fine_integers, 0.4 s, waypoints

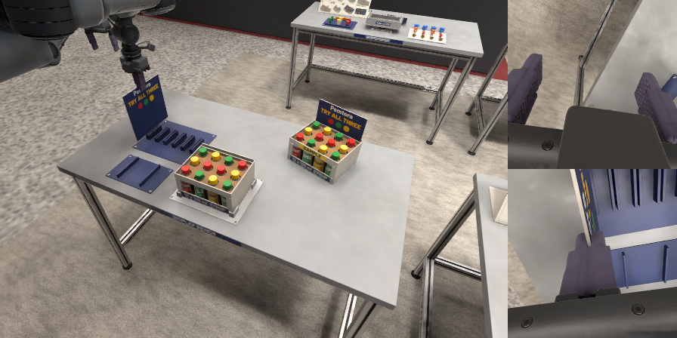R 451 65 234, 0 -2 -100, 8 -100 2, 2. L 576 393 284, 7 0 -100, 32 -95 2, 94. Base. Camera -284 -867 826, 63 36 -68, 50 -87 1
45139,6506,23361,31228,1204,31,181,57604,39281,28444,30903,5132,1027,9400,0,0,0

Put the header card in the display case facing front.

44702,2612,32124,31260,-1052,113,23,57622,39263,28451,30905,5133,1027,9400,2,-6,-1
